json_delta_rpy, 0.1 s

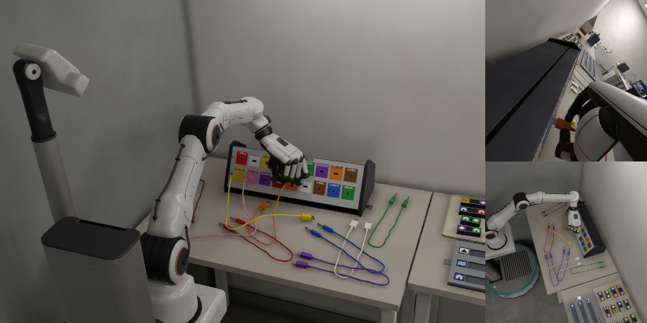R 718 -106 76, -19 -2 -98, -6 -100 3, 5, tips 24 49 154, 25 85 157, 9 64 89, -14 62 79, -31 59 72. Base. Camera -918 -698 1178, 79 36 -50, 38 -92 -7

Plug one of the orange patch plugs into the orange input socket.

{"arm": {"position": {"x": 0.2, "y": 0.1, "z": -0.7}, "grip": 0.00, "thumb": {"thumb_x": 0.4, "thumb_y": 4.1, "thumb_z": -2.1}, "index": {"index_x": 1.1, "index_y": -3.5, "index_z": -2.1}}}
